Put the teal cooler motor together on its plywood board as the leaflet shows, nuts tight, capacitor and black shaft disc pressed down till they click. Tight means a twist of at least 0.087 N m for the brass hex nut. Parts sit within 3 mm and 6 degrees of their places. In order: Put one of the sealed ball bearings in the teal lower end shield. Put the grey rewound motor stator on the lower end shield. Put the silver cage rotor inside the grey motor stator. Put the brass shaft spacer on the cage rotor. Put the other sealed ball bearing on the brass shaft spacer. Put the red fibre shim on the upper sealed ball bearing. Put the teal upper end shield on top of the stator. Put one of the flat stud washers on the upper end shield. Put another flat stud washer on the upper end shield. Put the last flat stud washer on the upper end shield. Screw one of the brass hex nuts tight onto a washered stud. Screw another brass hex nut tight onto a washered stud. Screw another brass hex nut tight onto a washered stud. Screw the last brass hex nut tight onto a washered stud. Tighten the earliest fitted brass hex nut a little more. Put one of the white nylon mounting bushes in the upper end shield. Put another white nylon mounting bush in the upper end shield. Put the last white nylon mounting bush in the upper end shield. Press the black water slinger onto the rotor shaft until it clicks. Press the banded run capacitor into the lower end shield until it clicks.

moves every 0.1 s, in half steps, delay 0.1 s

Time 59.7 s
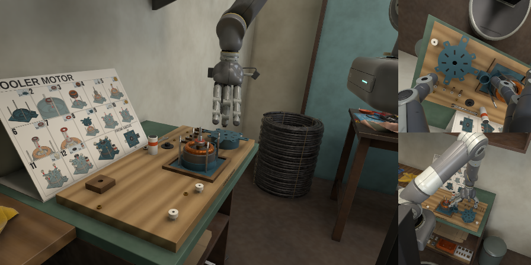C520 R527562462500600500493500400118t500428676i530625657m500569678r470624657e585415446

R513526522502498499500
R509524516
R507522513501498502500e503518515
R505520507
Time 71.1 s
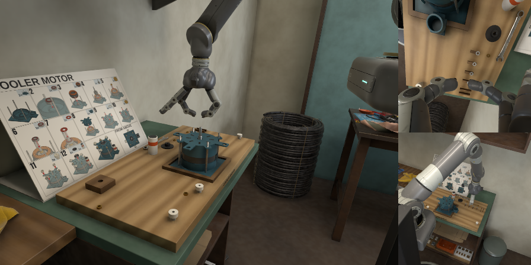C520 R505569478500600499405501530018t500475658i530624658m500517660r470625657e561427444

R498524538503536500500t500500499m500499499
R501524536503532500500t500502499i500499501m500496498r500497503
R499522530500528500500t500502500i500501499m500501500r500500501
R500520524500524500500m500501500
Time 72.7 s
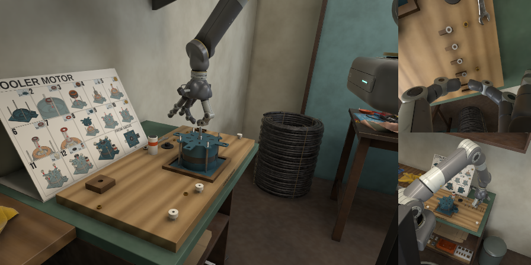C520 R504581492500600500431501572012t500481658i530623658m500516660r470623659e555439448

R499526498
R500534500501498502500
R500532500
R500522500
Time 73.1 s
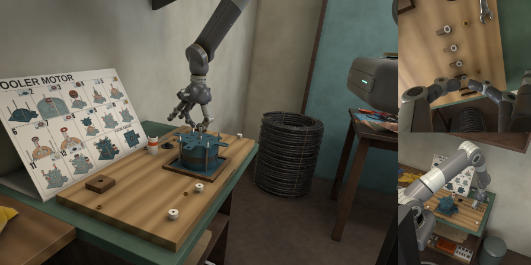C520 R504586491500600500430500572012t500481658i530623658m500516660r470623659e554443449

R500512500
hold
hold
R502502499t500504500m500496500r500502498
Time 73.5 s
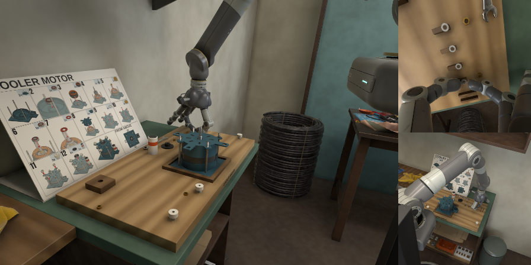C520 R504589491500600500430500571012t500481658i530623658m500516660r470623659e553445450

Rt500505500m500495500
Rm500495500
Rt500504500m500500499
Rt500504500
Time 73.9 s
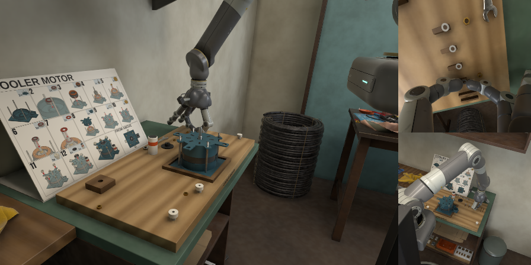C520 R504589491500600500430500571005t500485658i530623658m500513661r470622660e553445450

hold
Rt500504500
R500502503t500504500
Rt500499500
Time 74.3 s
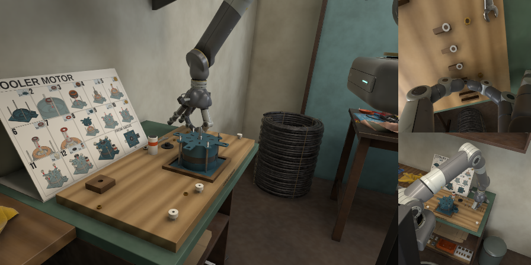C520 R504589491500600500430500571004t500488658i530623658m500515660r470622660e553445450

Rt500499499i500499500m500497499r500501499
R500500500i500498501r500499500
R500492500i500498502m500498499r500499501
R500480500t500501500
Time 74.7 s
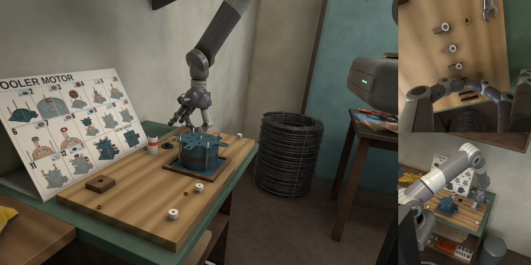C520 R504589491500600500430500571004t500487657i530618663m500514660r470619662e553445450

R498460501i500502498r500502499
R499444496500498500500m500499500
R499434478500488500500
R496436454499474498500r500498502
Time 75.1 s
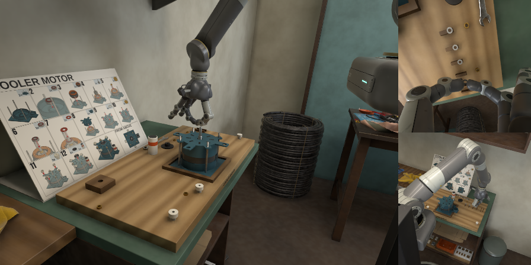C520 R504579491499600500429499570004t500487658i530616664m500514660r470619662e555439448

R494440423499458498500r500497503
R492446400499446498500r500497502
R492454385500438500500r500501499e516442461
R491464381499434498500
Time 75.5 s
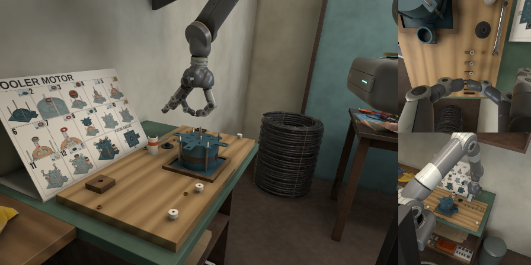C520 R503566473499600501409499542004t500487658i530615665m500514660r470615665e558425440

R492472383499438498500
R492476385499444498500
R495484403499458498500
R495492425499472498500
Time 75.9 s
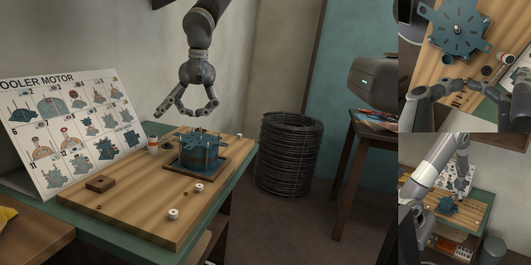C520 R501560447499600501400499497004t500487658i530615665m500514660r470616664e560414431

R496504456497484500500
R499512481
R499510496
R500504500500500500500
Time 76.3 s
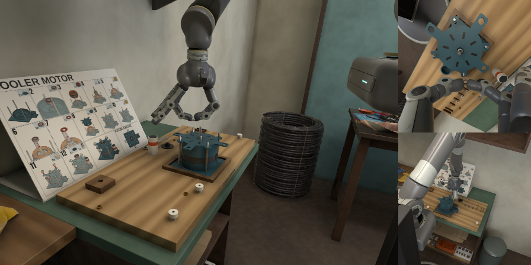C520 R501561439500600500401500487004t500487658i530615665m500514660r470616664e559413427

hold
hold
R503510500
R506520501
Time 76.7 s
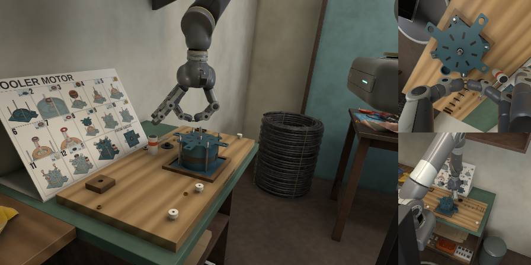C520 R501562439500600500401500487004t500487658i530615665m500514660r470616664e559413427

R504528499
R500530500
R500528500m500498499
R501520502
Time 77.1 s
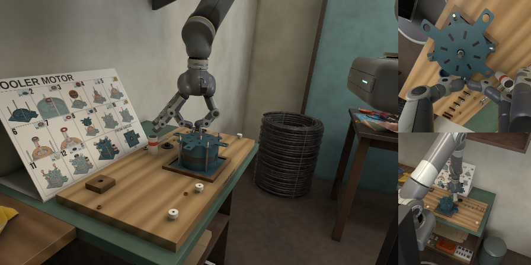C520 R501568439500600500401500487004t500487658i530615665m500514660r470616664e556416428

R500510500
hold
hold
hold
Ri500502498m500499500r500502499
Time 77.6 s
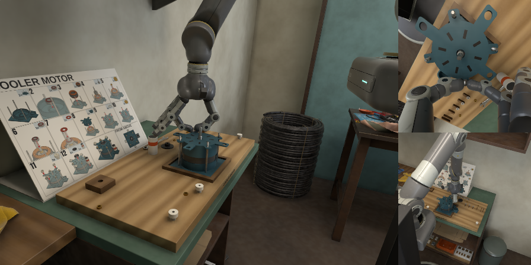C520 R501570439500600500401500487004t500487658i530615665m500514660r470616664e554418429

Rt500500499i500501500m500499500r500501500
Rt500498500m500502500
Rt500497500i500502499m500503500
Rt500497500i500500501m500504500r500499501
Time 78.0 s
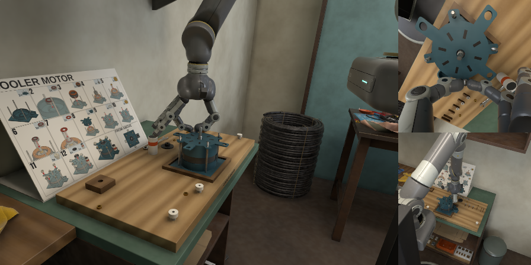C520 R501570439500600500401500487005t500486657i530615665m500515660r470617664e554418429

Rt500496500i500503498m500501500r500502498
Ri500506495r500505496
Ri500508493r500507494
R501492502t500498500i500506494
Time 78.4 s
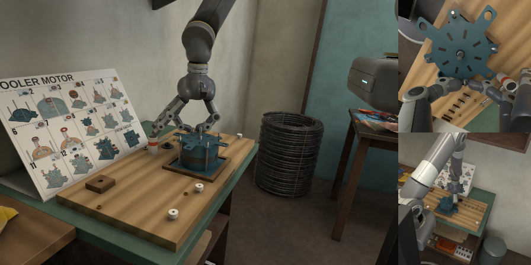C520 R501570439500600500401500487011t500483657i530619662m500517660r470620661e554418429

R500478500i500504496r500503497
R499476508500512500500r500502498
R493488525500534500500i500502499r500503497
R488502538500556503500r500504496
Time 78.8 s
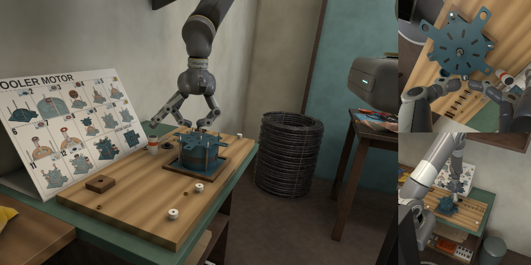C520 R501566440500600500400500494012t500481657i530624657m500517660r470621660e556416428

R487510544500574503500
R488510545502582503500
R487512541502584503500r500503497
R490514537502584503500
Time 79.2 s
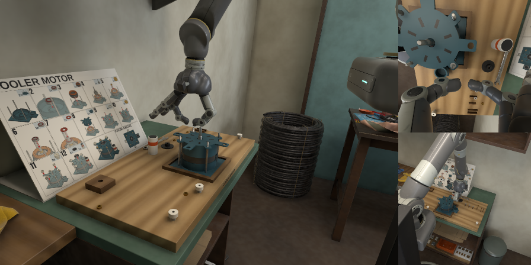C520 R498568450498600501413498549012t500481657i530625657m500517660r470622660e553418427

R490514537502582503500
R490514534504582502500e473518487
R489516533504582502500r500503497e470520485
R487518534504580502500e464524481
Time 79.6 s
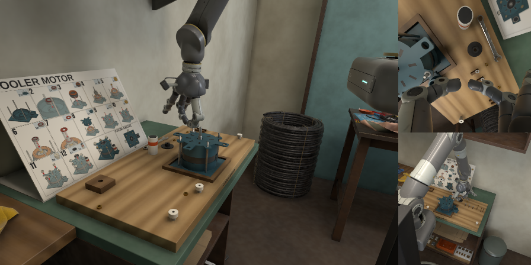C520 R496572458498600504460495592012t500481657i530625657m500517660r470621661e547422425

R490520534504578499500e462530481
R490526531504576499500r500503497
R491530529504572499500
R492530523504558499500r500503497
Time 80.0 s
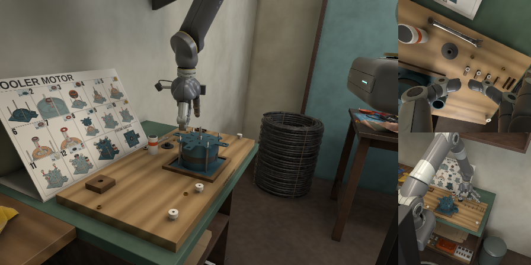C520 R494577465502600507519493598012t500481657i530625657m500517660r470619662e539428421

R497524512503538500500r500503497
R498514504503520500500r500503497
Rr500503497
R500500500
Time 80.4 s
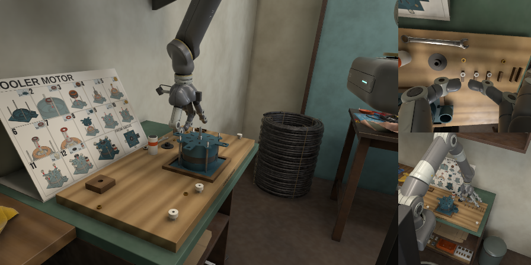C520 R493581467504600507544491589012t500481657i530625657m500517660r470617664e533435419

hold
Rr500506495
R500506500r500506495
R499520498500500503500
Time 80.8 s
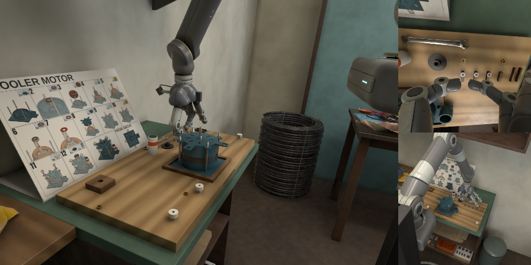C520 R493581468504600508543491590012t500481657i530625657m500517660r470617664e533435419

R500530500r500505496
R502532499r500505496
R500526500r500505496
R502518499r500504496
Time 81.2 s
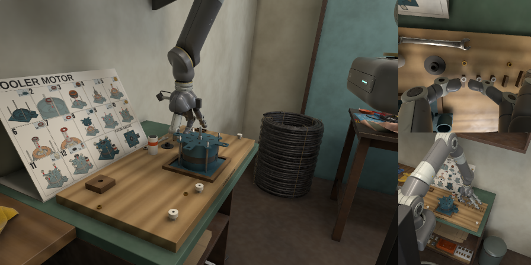C520 R493587467503600508543492590012t500481657i530625657m500517660r470622660e532438421

R500510500
Rr500503497
R500500500r500505496
hold
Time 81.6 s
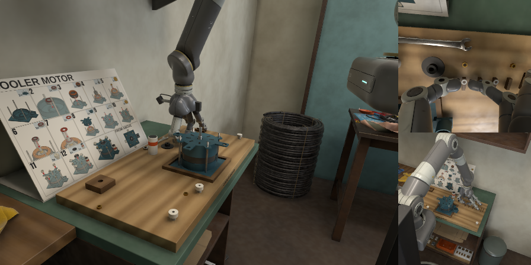C520 R493589467503600508544492590012t500481657i530625657m500517660r470621660e531440421

Rr500503497
Rt500505501m500495500
R500498500
Rm500495500
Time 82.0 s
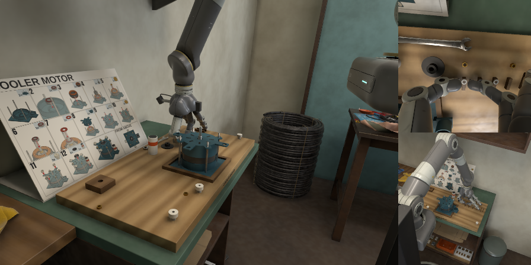C520 R493589467503600508544492590008t500483658i530625657m500515660r470625656e531440421

Rt500504500m500495500
Rt500501500m500495500
Rt500500499i500499501m500498498r500498502
R500496500i500497502r500495505
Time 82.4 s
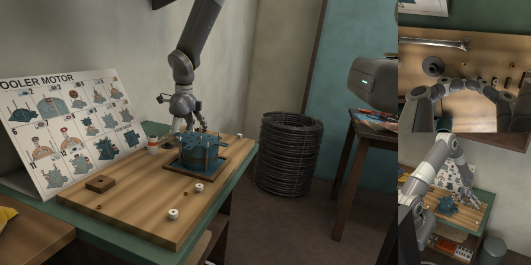C520 R493589467503600508544492590002t500486659i530625657m500511661r470625656e531440421

R500488500i500496503m500499498r500493506
R501470494500498500500r500495504
R500450483500494500500t500501499i500495504
R498434460500488500500r500497502
